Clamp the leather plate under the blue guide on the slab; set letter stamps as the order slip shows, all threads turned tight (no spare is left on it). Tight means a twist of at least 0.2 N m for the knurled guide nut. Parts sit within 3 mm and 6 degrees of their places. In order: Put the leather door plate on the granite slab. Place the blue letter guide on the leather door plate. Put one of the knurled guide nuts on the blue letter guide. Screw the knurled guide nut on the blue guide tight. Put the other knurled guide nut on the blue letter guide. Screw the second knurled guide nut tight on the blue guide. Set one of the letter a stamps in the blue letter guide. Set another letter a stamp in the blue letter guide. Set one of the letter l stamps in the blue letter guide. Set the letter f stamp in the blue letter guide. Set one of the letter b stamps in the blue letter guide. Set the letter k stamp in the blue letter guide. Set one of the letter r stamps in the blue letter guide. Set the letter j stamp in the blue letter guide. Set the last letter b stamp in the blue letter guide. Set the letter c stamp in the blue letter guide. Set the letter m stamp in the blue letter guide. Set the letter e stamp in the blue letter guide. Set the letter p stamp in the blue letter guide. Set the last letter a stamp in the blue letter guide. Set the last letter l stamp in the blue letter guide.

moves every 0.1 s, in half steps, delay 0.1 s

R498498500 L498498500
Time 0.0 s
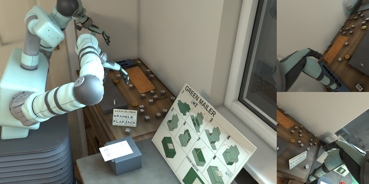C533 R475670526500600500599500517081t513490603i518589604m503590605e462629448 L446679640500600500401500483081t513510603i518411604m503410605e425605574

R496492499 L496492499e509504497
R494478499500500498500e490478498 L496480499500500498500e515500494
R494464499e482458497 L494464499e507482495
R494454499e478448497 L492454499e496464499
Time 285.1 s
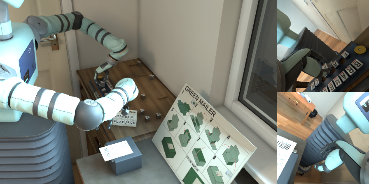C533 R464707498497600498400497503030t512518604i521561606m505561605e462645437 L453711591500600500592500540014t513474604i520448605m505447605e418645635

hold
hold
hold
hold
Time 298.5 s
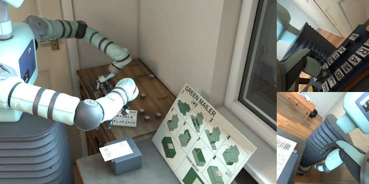C533 R464707498497600498400497503030t512518604i521561606m505561605e462645437 L458717580501600495591501540014t513474604i520448605m505447604e424654629

Lt501488496i499507498m500504499
Lt500495499i500503500m500502500
Lt500501500i500499500m500499500
Li500499500
Lt500501500i500498500m500498500
Lt500502500i500498500m500498500
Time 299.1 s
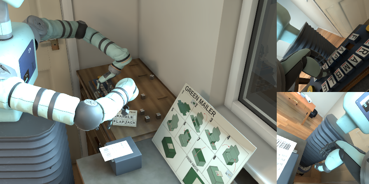C533 R464707498497600498400497503030t512518604i521561606m505561605e462645437 L458718580501600495591501540018t513476604i520446605m505446605e423654629

Lt500505500i500495500m500495500
Lt500505500i500495500
Lt500504500
Li500498500m500498500
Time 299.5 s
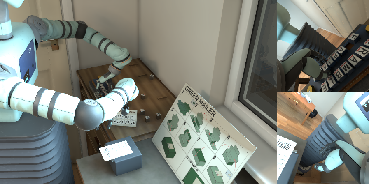C533 R464707498497600498400497503030t512518604i521561606m505561605e462645437 L458718581501600495591501540027t513480604i520441605m505441605e423654629

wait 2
L498496498
L498480498
L498460498
L496450497
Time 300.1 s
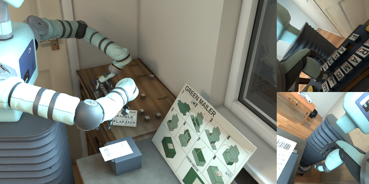C533 R464707498497600498400497503030t512518604i521561606m505561605e462645437 L458716580501600495591501541029t512481604i520440605m505440605e424653629

L496450497
L498464498
hold
hold
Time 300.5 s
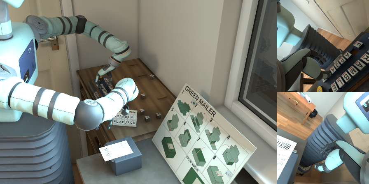C533 R464707498497600498400497503030t512518604i521561606m505561605e462645437 L458707580501600495591501541029t512481604i520440605m505440605e424647631

hold
hold
B501498493
B502494478
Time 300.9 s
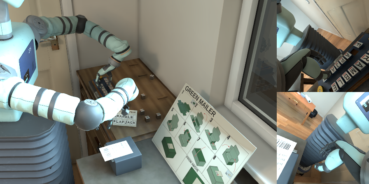C533 R464707498497600498400497503030t512518604i521561606m505561605e462645437 L458707580501600495592501540029t512481604i520440605m505440605e424647631

L499496496 B502490460
B503486447
B504483439
B504483437
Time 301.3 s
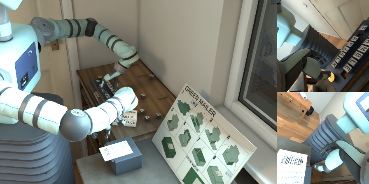C533 R463707481497600499401497516030t512518604i521561606m505561605e455645423 L468707564500600495596501528029t512481604i520440605m505440605e438647621

B503484441
B503487450
B502491464
B501495482
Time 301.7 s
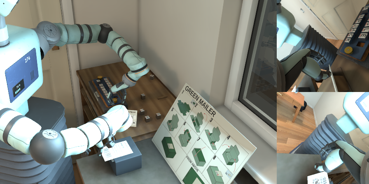C533 R459707460497600500405497532030t512518604i521561606m505561605e440645404 L477707540500600495599501511029t512481604i520440605m505440605e458647601

hold
hold
hold
hold
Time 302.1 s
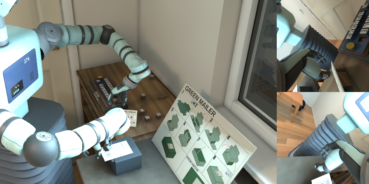C533 R458707458497600499406497534030t512518604i521561606m505561605e437645400 L478707538500600495600501510029t512481604i520440605m505440605e461647597

hold
L520498503498486500500
L546502513494468499500
L576508522490448496500
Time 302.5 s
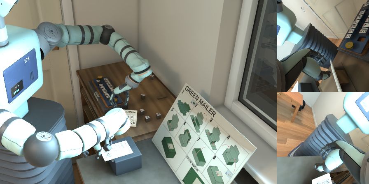C533 R458707458497600499406497534030t512518604i521561606m505561605e437645400 L481707539500600494598501517029t512481604i520440605m505440605e461647597

L599512528489434494500
L610514532489426492500
L614516532489424490500
L614518532492422489500
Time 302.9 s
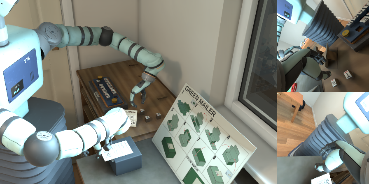C533 R458707458497600499406497534030t512518604i521561606m505561605e437645400 L504710545508599488578501563029t512481604i520440605m505440605e459650598

L613520530494422487500
L613520530495422483500
L613522528497422483500
L613522528499424484500
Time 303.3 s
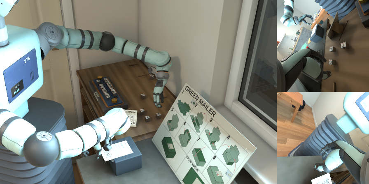C533 R458707458497600499406497534030t512518604i521561606m505561605e437645400 L529716553523597492530501595029t512481604i520440605m505440605e460655595

L607520525501428484500
L584514519502442486500
L557506511504458490500
L528500504503478492500
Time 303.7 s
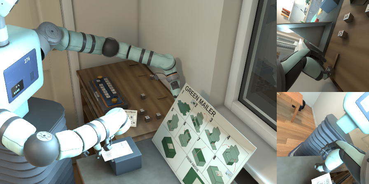C533 R458707458497600499406497534030t512518604i521561606m505561605e437645400 L551721559532595505483500599029t512481604i520440605m505440605e465658586

hold
L498496500
hold
L498496498500500500500
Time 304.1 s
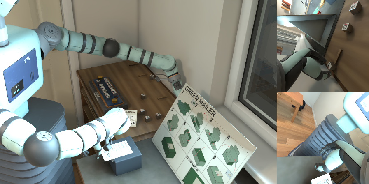C533 R458707458497600499406497534030t512518604i521561606m505561605e437645400 L553721559533594508477500597029t512481604i520440605m505440605e466658584

hold
hold
hold
hold
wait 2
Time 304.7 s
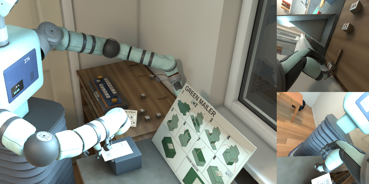C533 R458707458497600499406497534030t512518604i521561606m505561605e437645400 L553721559533594508477500597029t512481604i520440605m505440605e466658584

L494494497
hold
hold
hold
L497506493
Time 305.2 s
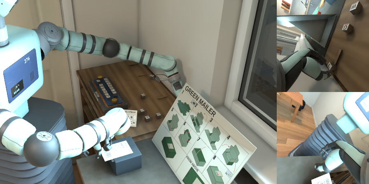C533 R458707458497600499406497534030t512518604i521561606m505561605e437645400 L553721559533594508477500597029t512481604i520440605m505440605e466658584

L498516488
L499518492500502500500
L499518496
L496510497
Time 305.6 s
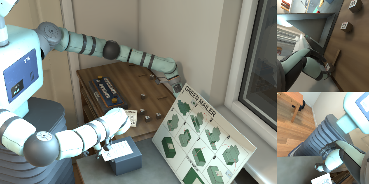C533 R458707458497600499406497534030t512518604i521561606m505561605e437645400 L553724558533594508478500598029t512481604i520440605m505439605e467660581

hold
hold
hold
hold
Lt500498500i500503500m500502500
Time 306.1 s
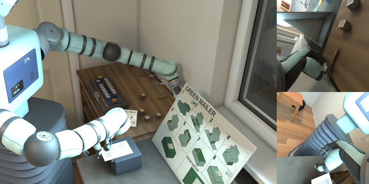C533 R458707458497600499406497534030t512518604i521561606m505561605e437645400 L553726558533594508478500598029t512481604i520440605m505440605e467661579

Lt500495500i500505500m500504500
Li500505500
Li500505500m500504500
Lt500497500i500505500m500504500
Lt500497500i500505500m500504500
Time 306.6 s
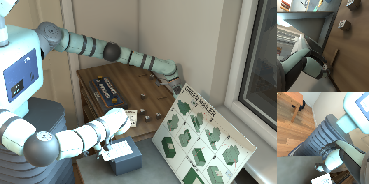C533 R458707458497600499406497534030t512518604i521561606m505561605e437645400 L554726558533594508478500598020t513477604i520445605m505444605e467661579

Lt500499501m500504501
Lt500502500i500500499m500504500
Lt501497499i500503499m500500499
Lt501490497i499505498m500502498
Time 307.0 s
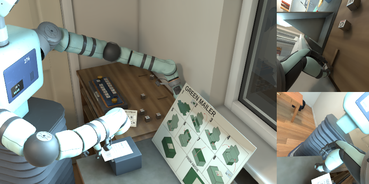C533 R458707458497600499406497534030t512518604i521561606m505561605e437645400 L554726558533594508478500598017t512478605i520448606m505448606e467661579

Lt502483495i499508498m500504498
Lt502483495i499509498m500506498
hold
Li498509497m500507497
